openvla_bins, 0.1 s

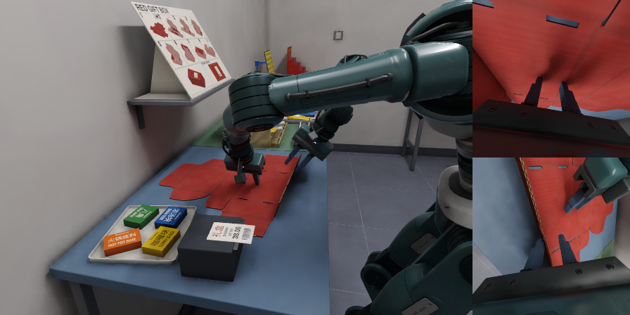R 177 22 932, -50 71 50, -79 -61 5, 29. L 46 72 962, 22 61 76, -92 -12 36, 34. Base. Camera 453, -4 -92 -38

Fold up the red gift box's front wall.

119 128 132 128 128 128 63 128 128 128 128 128 128 81 128 128 128
